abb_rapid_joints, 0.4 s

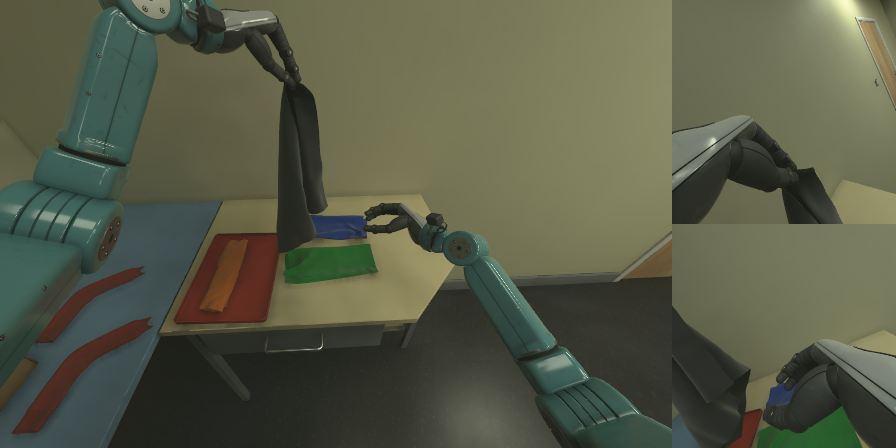R joints 30 20 -21 91 62 -38 46, 592 -84 1050, 17 94 -31, 98 -18 0, 34, tips 15 23 125, 21 71 125, 4 72 126. L joints 84 17 -29 74 62 -70 12, 642 79 1353, 28 -51 -81, -78 37 -50, 0, tips 14 -38 125, 19 -51 126, 4 -48 126. Torso joints 383. Base. Head 0 41. Camera 128 0 1447, 75 0 -66, 0 -100 0
T_ROB_R: MoveAbsJ [30.1,20.4,-21.0,90.6,61.6,-38.1,46.2], vmax, fine, tool0;
T_ROB_R: g_MoveTo 34.1;
T_ROB_R: Set_thumb [14.8,22.5,124.6];
T_ROB_R: Set_index [21.3,71.5,125.2];
T_ROB_R: Set_middle [4.4,71.7,125.5];
T_ROB_L: MoveAbsJ [84.0,17.2,-28.7,73.6,61.5,-70.2,12.2], vmax, fine, tool0;
T_ROB_L: g_MoveTo 0.0;
T_ROB_L: Set_thumb [14.0,-38.4,125.4];
T_ROB_L: Set_index [19.0,-50.9,125.7];
T_ROB_L: Set_middle [3.9,-48.4,126.1];
Set_torso [382.9];
Set_base [0.0,0.0,0.0];
Set_head [0.0,41.2];

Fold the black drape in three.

T_ROB_R: g_MoveTo 33.9;
T_ROB_R: Set_thumb [15.0,22.3,124.6];
T_ROB_R: Set_index [21.2,70.8,125.2];
T_ROB_L: Set_thumb [16.9,-63.4,115.7];
T_ROB_L: Set_index [19.4,-36.9,119.9];
T_ROB_L: Set_middle [4.7,-40.8,122.1];
Set_base [0.2,0.1,0.0];
